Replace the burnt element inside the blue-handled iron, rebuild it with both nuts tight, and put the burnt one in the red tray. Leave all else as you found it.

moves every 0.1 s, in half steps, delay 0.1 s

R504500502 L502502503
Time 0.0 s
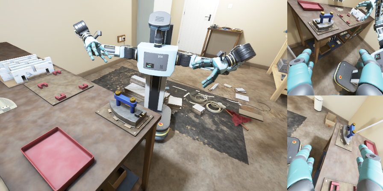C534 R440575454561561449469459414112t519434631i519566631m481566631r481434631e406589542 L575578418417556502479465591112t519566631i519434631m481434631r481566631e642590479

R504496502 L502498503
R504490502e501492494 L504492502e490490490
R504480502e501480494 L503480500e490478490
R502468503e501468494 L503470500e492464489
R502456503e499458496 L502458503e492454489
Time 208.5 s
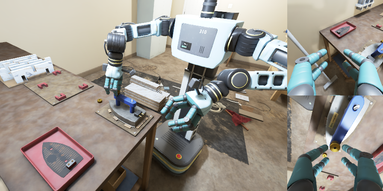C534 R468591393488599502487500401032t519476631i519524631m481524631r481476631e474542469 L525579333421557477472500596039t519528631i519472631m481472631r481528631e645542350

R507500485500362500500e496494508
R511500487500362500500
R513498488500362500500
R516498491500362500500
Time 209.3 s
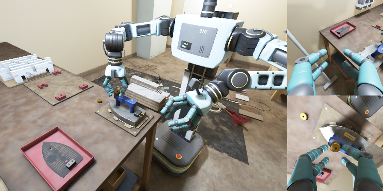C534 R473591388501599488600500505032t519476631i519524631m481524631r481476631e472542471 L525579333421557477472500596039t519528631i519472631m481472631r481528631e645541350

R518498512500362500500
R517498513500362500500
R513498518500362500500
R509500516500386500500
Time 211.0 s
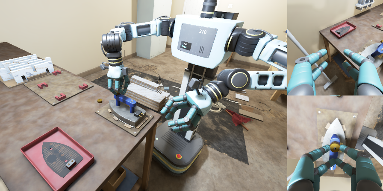C534 R476592391511599494546500589019t519482630i519517631m481505626r481495626e473542470 L525579333421558477472500596039t519528631i519472631m481472631r481528631e645542350

R485498493500634500500t500523488i500462476m500479486r500521486
R482498496500638500500t500521490i500465479m500481488r500519488
R482498498500638500500t500520491i500467481m500483490r500517490e500496500
R481498501500638500500t500519491i500468482m500484490r500516490
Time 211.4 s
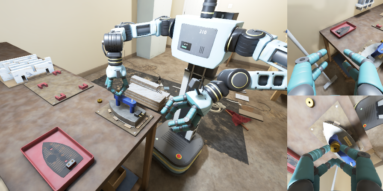C534 R473592388503599488597500523019t519483630i519518631m481505626r481495626e472542472 L525579333421557477472500596039t519528631i519472631m481472631r481528631e645542350

R480498507500638500500t500519492i500469483m500485491r500515491
R483498510500640500500t500518492
R483498514500640500500i500470484m500486492r500514492
R486498518500638500500
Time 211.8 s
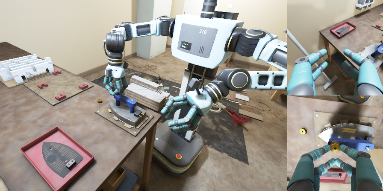C534 R470592389495599489588499453019t519483630i519518631m481505626r481495626e472542471 L525579333421557477472500596039t519528631i519472631m481472631r481528631e645542350

R490498520500638500500e505498487
R494498522501638502500e507498485
R496498522501638502500e507498485
R501498522500638500500e507502485
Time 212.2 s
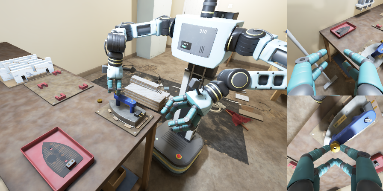C534 R468592392488599498515500401019t519483630i519518631m481505626r481495626e473542470 L525579333421557477472500596039t519528631i519472631m481472631r481528631e645541350

R505498521500638500500
R508498521500640500500
R511498519500640500500
R514498517500638500500t500519492i500469483m500485491r500515491
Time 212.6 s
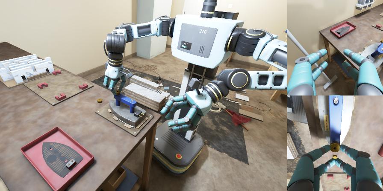C534 R469592395490599506446500416019t519482630i519518631m481505626r481495626e474543468 L525579333421557477472500596039t519528631i519472631m481472631r481528631e645542350

R517498513500638500500e506508491
R519498509500638500500
R521498505500640500500
R520498500500640500500
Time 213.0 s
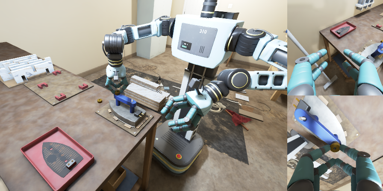C534 R472592397498599512402500482019t519482630i519517631m481505626r481495626e475545467 L525579333421557477472500596039t519528631i519472631m481472631r481528631e645541350

R518498497500638500500
R517498493500638500500e503514500
R515498490500638500500e502514503
R512498489500632500500e501512504
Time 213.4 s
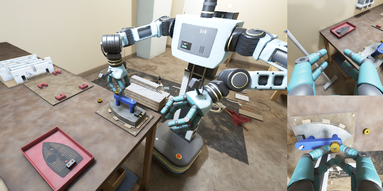C534 R476592396508599509427500568019t519482630i519517631m481505626r481495626e476548467 L525579333421557477472500596039t519528631i519472631m481472631r481528631e645542350

R507498493500592500500
R503498498500548500500
hold
R500498503498504501500
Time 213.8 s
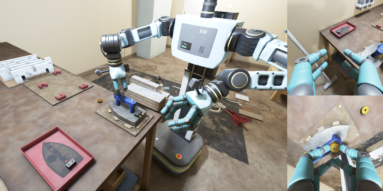C534 R477592394512599504470500595019t519482630i519517631m481505626r481495626e476550467 L525579333421557477472500596039t519528631i519472631m481472631r481528631e645542350

hold
hold
R501498504500494500500t500514495i500476489m500489494r500511494
R499498506500482500500t500505498i500492497m500496498r500504498
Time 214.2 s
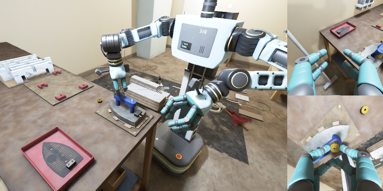C534 R477592394512599504470500596019t519482630i519517631m481505626r481495626e476550468 L525579333421557477472500596039t519528631i519472631m481472631r481528631e645542350

R497498510500458500500t500499500i500501500m500501500r500499500
R497498512500432500500t500497500i500503500m500503500r500497500
R493498515500402500500t500496500i500504500m500504500r500496500
R489498515500380500500
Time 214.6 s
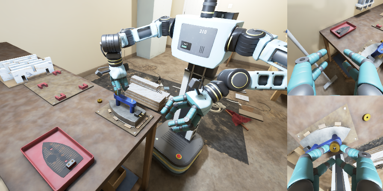C534 R476592395510599507446500584024t519479630i519520631m481508626r481492626e476549467 L525579333421557477472500596039t519528631i519472631m481472631r481528631e645542350

R485498513500368500500e498478494
R483498510500362500500i500502500m500508503r500491503
R480498507500362500500t500500501m500511504r500489504
R481498504499362498500t500499501m500511504r500489504
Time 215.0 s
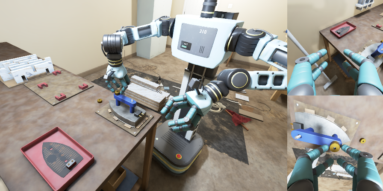C534 R473592397502599512402500521030t519477630i519523631m481513628r481487628e475546467 L525579333421557477472500596039t519528631i519472631m481472631r481528631e645542350

R483500500499362498500i500501500m500508502r500492502
R482500496500362500500r500495501
R484498492500362500500m500503501e495482503
R486498488500362500500
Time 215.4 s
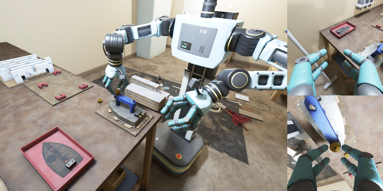C534 R470592396493599510418500443031t519476631i519524631m481523630r481477630e475545467 L525579333421557477472500596039t519528631i519472631m481472631r481528631e645542350

R491498487500362500500
R494498485500360500500
R498498484500360500500
R501500484500362500500e495494511
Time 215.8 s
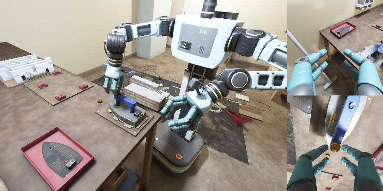C534 R468592393488599502487500401031t519476631i519524631m481524631r481477631e474542469 L525579333421557477472500596039t519528631i519472631m481472631r481528631e645542350

R504500485500362500500e495494511
R510500486500362500500e496492508
R513498488499362498500
R515498490499362498500
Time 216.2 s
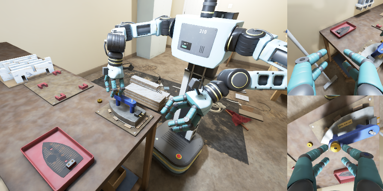C534 R469592390490599494556500417031t519476631i519524631m481524631r481477631e473541471 L525579333421557477472500596039t519528631i519472631m481472631r481528631e645542350

R517498493499362498500
R519498496498362501500
R521498502498362501500
R521498505498362501500e500496497
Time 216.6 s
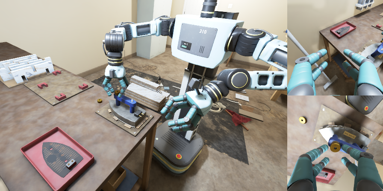C534 R472592388500599488600500495031t519476631i519524631m481524631r481477631e472542471 L525579333421557477472500596039t519528631i519472631m481472631r481528631e645542350

R520500510500362500500e501492494
R517500513500362500500
R514498517500360500500
R512498516500368500500
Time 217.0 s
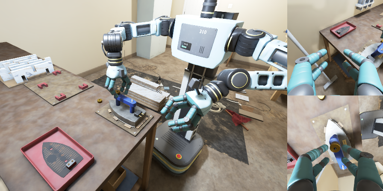C534 R475592390508599491572500570031t519476631i519524631m481524631r481477631e472541471 L525579333421558477472500596039t519528631i519472631m481472631r481528631e645542350

R508498514500406500500
hold
hold
hold
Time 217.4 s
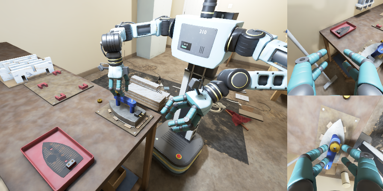C534 R477592391512599497529500596031t519476631i519524631m481524631r481477631e473541470 L525579333421557477472500596039t519528631i519472631m481472631r481528631e645542350

hold
R501500502t500505500i500496500m500495500r500504500
R501500502500502500500
R501500502500504500500t500505500i500496500m500495500
R498500501500512500500t500501500i500496500m500496500r500504500
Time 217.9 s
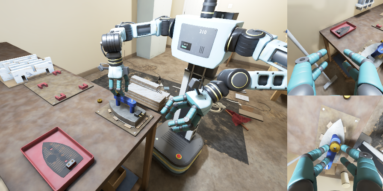C534 R477592391512599497529500596025t519480631i519521631m481520631r481479631e473541470 L525579333421557477472500596039t519528631i519472631m481472631r481528631e645542350

R499500498500538500500t500508497i500488496m500488496r500511497
R495500493500570500500t500524488i500467482m500467481r500532483
R491500491498602501500t500535478i500453464m500456464r500544466e497498510
R487498489498622501500t500531481i500456468m500468474r500532475e497498507
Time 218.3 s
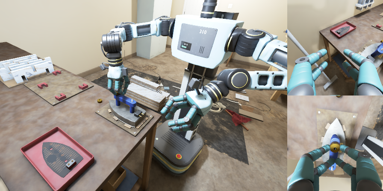C534 R476592390510599494552500585019t519483630i519518630m481505625r481494626e473542470 L525579333421557477472500596039t519528631i519472631m481472631r481528631e645542350

R485498493498634501500t500527486i500460474m500475482r500525482e496494505
R484498494499638498500t499525487i500462475m500477484r500523484
R482498498499638498500t499524488i500463477m500478485r500523485
R481498501500638500500i500464478m500479486r500522486
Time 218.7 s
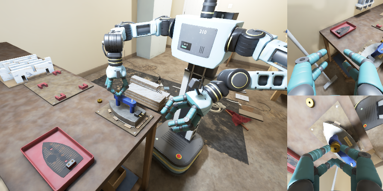C534 R473592388503599488597500523018t518483629i519518630m481504625r481494626e472541472 L525579333421558477472500596039t519528631i519472631m481472631r481528631e645542350

R482498506500638500500t501523489r500521486
R481498508500640500500i500465479m500480487r500520487
R484498512500640500500t501522489e504498492
R486498515500638500500t500522490i500466480m500481488r500520488e505496489
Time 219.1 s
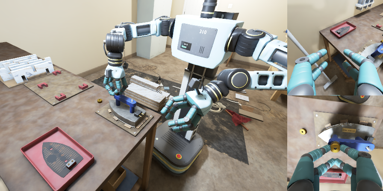C534 R470592389494599490583499444018t519483629i519518630m481504625r481494626e472542471 L525579333421557477472500596039t519528631i519472631m481472631r481528631e645542350

R490498520501638502500r500519488e505494489
R492498520501638502500
R496498522500640500500
R501498522500640500500t500521491i500467482m500482489r500518489
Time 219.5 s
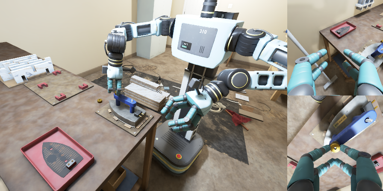C534 R468592392488599498515500401019t519483630i519518630m481504625r481494626e473542470 L525579333421557477472500596039t519528631i519472631m481472631r481528631e645542350

R505498521500638500500
R507498520500638500500e508508487
R511498519500638500500t500521491i500469483m500483490r500517490e506506488
R514498517500640500500e506508488
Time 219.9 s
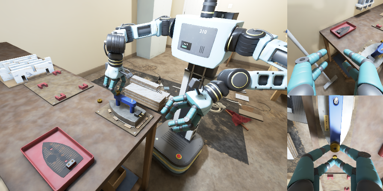C534 R469592395491599507438500422019t519482630i519517630m481505625r481494626e474543468 L525579333421557477472500596039t519528631i519472631m481472631r481528631e645542350

R517498513500640500500t500520491m500484490r500516490e506508491
R519498509500640500500i500470484m500484491r500516491
R518498504499638498500
R518498502499638498500
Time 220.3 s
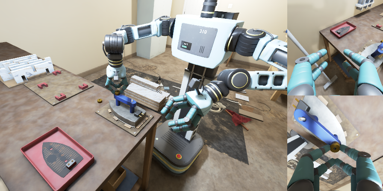C534 R472592397499599512400500493019t519482630i519517630m481505626r481494626e475545467 L525579333421557477472500596039t519528631i519472631m481472631r481528631e645542350

R518498497499638498500
R517498493500640500500t500519492i500471485m500485491r500515491e504516502
R515498490500640500500e503512500
R512498489500632500500i500472485m500486492r500515492e501510502
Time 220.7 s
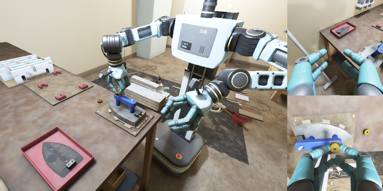C534 R475592396508599509427500568019t519482630i519517630m481504626r481494626e476548467 L525579333421557477472500596039t519528631i519472631m481472631r481528631e645542350

R507498493499592498500r500514492
R503498498499548498500
hold
R501498502500504500500
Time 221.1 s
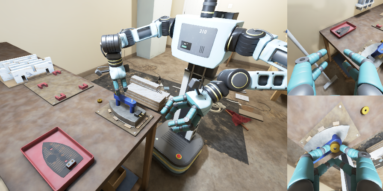C534 R477592394512599503470500595019t519482630i519517630m481505626r481494626e476550468 L525579333421558477472500596039t519528631i519472631m481472631r481528631e645542350

hold
hold
R501498504500492500500t500514495i500478490m500489494r500511494
R499498506500482500500t500505498i500492497m500496498r500504498
R497498510500458500500t500499500i500501500m500501500r500499500
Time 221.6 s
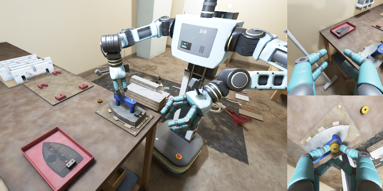C534 R477592394512599504470500595019t519482630i519518630m481505626r481494626e476550468 L525579333421557477472500596039t519528631i519472631m481472631r481528631e645542350

R497498512500432500500t500497500i500503500m500503500r500497500
R493498515500402500500t500496500i500504500m500504500r500496500
R489500515500380500500
R485500513498368501500i500501500m500506501r500494501e498482497
